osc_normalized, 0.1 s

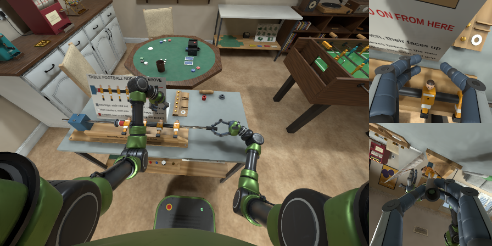R 549 -146 867, 6 98 -17, -87 -4 -49, 13, tips 0 -15 145, 12 14 146, -12 15 146. L 646 194 912, 21 4 -98, 8 -100 -2, 34, tips 0 27 146, 12 -25 147, -12 -25 147. Base. Camera 106 4 1543, 57 4 -82, 6 -100 0

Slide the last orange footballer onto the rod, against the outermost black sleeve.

[-0.001, 0.023, 0.002, 0.000, 0.000, 0.000, 0.99, 0.000, 0.000, 0.000, 0.000, 0.000, 0.000, 0.000, 0.000, 0.000, 0.000, 0.000, 0.000, 0.000, 0.000, 0.000, 0.45, 0.000, 0.000, 0.000, 0.000, 0.000, 0.000, 0.000, 0.000, 0.000, 0.000, 0.000, 0.000]
